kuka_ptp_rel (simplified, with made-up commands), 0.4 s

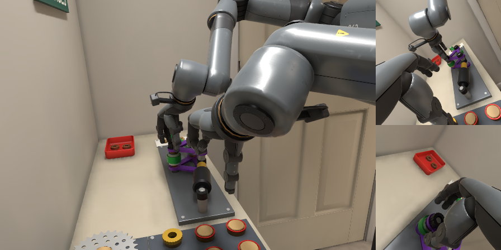R joints 101 46 -113 106 79 -85 150, 580 -153 105, 0 0 -100, 35 -94 0, 60, tips 16 8 123, 27 85 125, 6 85 125, -13 40 66. L joints 30 75 -27 118 116 -50 -42, 517 149 183, 8 -32 -94, -25 91 -33, 96, tips 17 13 122, 29 -106 123, 6 -108 124, -13 -40 67. Torso joints 657. Base. Camera 602 583 395, -9 -95 -31, -99 12 -5

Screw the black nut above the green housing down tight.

R: PTP_REL {A1 3.74, A2 8.64, A3 -0.81, A4 8.89, A5 -6.22, A6 3.17, A7 -9.80}
R: GRIP(60.6)
L: PTP_REL {A1 -0.01, A2 0.19, A3 0.00, A4 0.42, A5 -0.16, A6 0.22, A7 0.31}
